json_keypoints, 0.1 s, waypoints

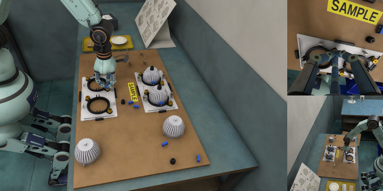R 392 -110 48, 0 -1 -100, -30 -95 1, 0, tips 0 -7 147, 7 4 147, -7 4 147. Base. Camera 378 -807 637, 19 70 -69, 98 -22 4
{"arm": {"points": [392.0, -109.1, 167.7, 394.6, -100.2, 47.6, 388.5, -119.3, 47.8], "thumb": [0.0, -7.1, 146.9], "index": [6.6, 3.8, 147.0], "middle": [-6.8, 3.8, 147.0]}, "base": [0.0, 0.0, 0.000]}

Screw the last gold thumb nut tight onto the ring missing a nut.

{"arm": {"points": [392.1, -108.4, 150.7, 394.4, -99.0, 30.7, 388.1, -118.3, 30.8], "thumb": [0.0, 3.4, 141.9], "index": [-6.9, -4.2, 139.0], "middle": [7.8, -4.2, 139.0]}, "base": [-0.5, -0.3, 0.000]}
